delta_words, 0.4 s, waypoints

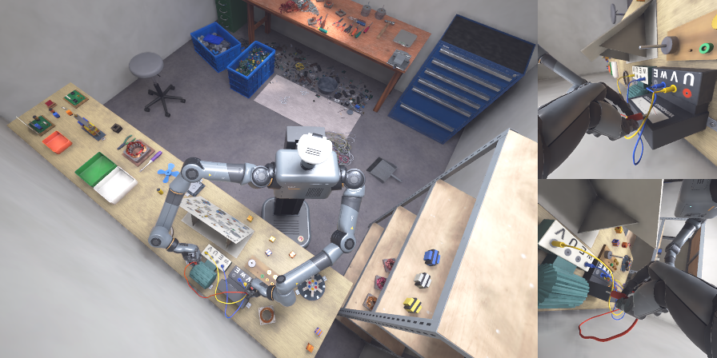R -327 1272 149, 26 60 -75, 92 9 39, 0, tips 25 40 123, 25 62 123, 6 40 64, -13 38 60. L -70 1327 17, -66 60 -45, 55 -2 -84, 0, tips 24 -40 123, 25 -63 124, 6 -40 65, -13 -38 60. Base. Camera 1517, 2 90 43, 100 -2 0

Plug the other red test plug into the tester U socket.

R right 30 down 80 away 40 ccw 15t502519492i499485494m500500500r500500501 L right 10 down 50 away 15 tipaway 0t502483494i499515494m500500501 B500500500
